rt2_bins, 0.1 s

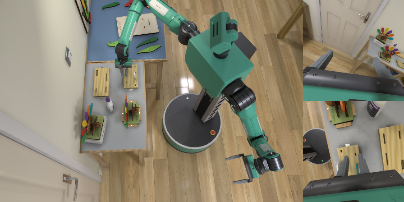R 459 -391 175, 15 26 -95, 87 -50 0, 25. L 319 520 403, 82 -35 -45, -29 -94 19, 110. Base. Camera 776 442 1734, -22 -33 -92, -85 53 1

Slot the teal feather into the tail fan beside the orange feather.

0 125 121 126 115 137 128 196 128 128 128 128 128 128 0 128 128 128
